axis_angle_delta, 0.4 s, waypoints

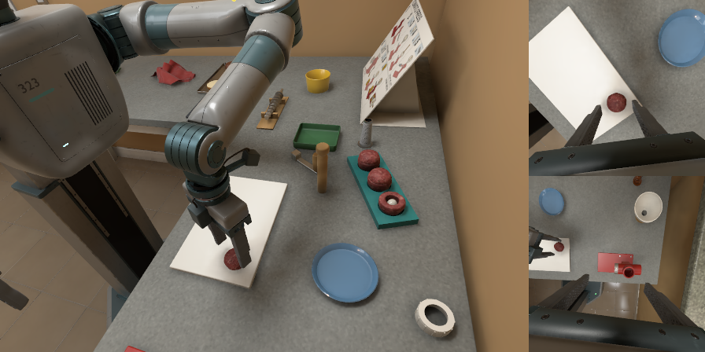R 462 -408 1182, 0 0 -100, 0 -100 0, 128. L 505 -84 914, 0 0 -100, 92 -39 0, 70. Base. Camera 760 -346 1420, -37 64 -67, 91 40 -12

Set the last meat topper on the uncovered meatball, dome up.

right position: 0.0 0.0 0.0; rotation: -0.75 -0.66 0.00 0.1
left position: 0.0 -0.1 -2.8; rotation: -0.40 0.24 -0.89 0.1
base: 0.0 0.0 0.0
